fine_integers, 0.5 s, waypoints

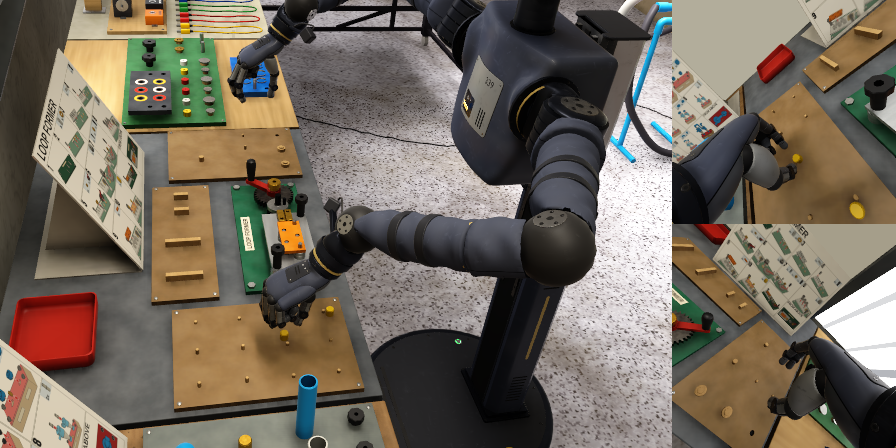R 500 -345 143, 0 0 -100, 99 17 0, 52, tips 15 13 125, 23 80 125, 7 81 126, -10 40 66, -22 39 60. L 526 281 45, 0 0 -100, -100 1 0, 14, tips 15 -26 124, 15 -67 125, 7 -44 74, -10 -40 66, -21 -39 60. Base. Camera 685 1108 890, -21 -77 -60, -97 21 8
50039,-34510,14252,20278,23960,-8,5233,1453,1291,12452,2314,7979,12505,679,8069,12554,-996,4029,6589,-2157,3879,5953,52634,28072,4482,22144,-22279,-54,1416,1517,-2641,12401,1505,-6732,12538,671,-4383,7438,-986,-4006,6608,-2139,-3934,5972,0,0,0

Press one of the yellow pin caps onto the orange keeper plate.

50039,-34554,14236,20293,23947,-16,5231,1469,1254,12451,2312,7997,12506,677,8083,12555,-999,4033,6606,-2133,3879,5954,52708,27988,2674,22046,-22376,-55,1392,1502,-2626,12401,1559,-6738,12563,667,-4383,7448,-971,-4013,6653,-2115,-3940,5982,3,-1,3
